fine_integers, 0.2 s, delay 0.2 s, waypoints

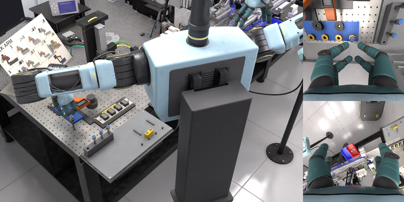R 290 -347 497, 0 0 -100, 0 100 0, 112, tips 19 -66 131, 19 66 131, -19 66 131, -19 -66 131. L 373 427 160, 4 0 -100, -86 -50 -4, 18, tips 18 17 130, 19 -18 131, -19 -10 128, -19 11 129. Base. Camera -758 396 1180, 71 -22 -67, -30 -95 0
29008,-34653,49650,2,-31389,-7,11170,1859,-6584,13116,1857,6569,13122,-1857,6569,13122,-1857,-6568,13122,37332,42655,15997,-27000,15576,-517,1833,1841,1666,13007,1857,-1787,13112,-1857,-989,12847,-1857,1075,12860,0,0,0

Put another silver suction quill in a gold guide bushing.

28972,-34738,49636,5,-31404,-20,11170,1859,-6583,13116,1857,6567,13123,-1857,6567,13123,-1857,-6567,13123,29813,37692,14232,-27006,15595,-456,2066,1841,1866,13107,1857,-1867,13111,-1857,-1789,13047,-1857,1775,13060,36,24,1
